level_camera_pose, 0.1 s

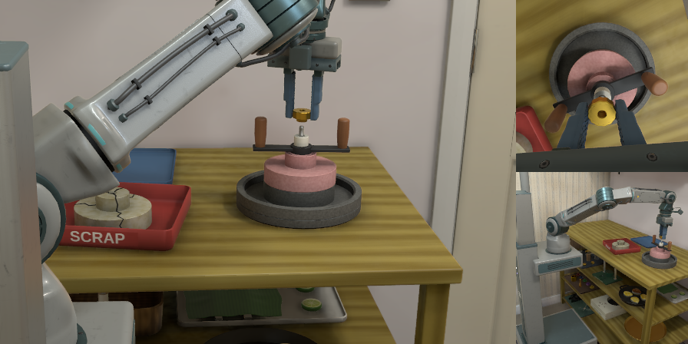R 81 354 1361, 0 100 0, 97 0 -26, 30. Base. Camera 519, 1 32 95, 100 -2 0
R520588590500600500597500474030 B500500500

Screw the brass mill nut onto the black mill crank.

R520591590500600501597500474000
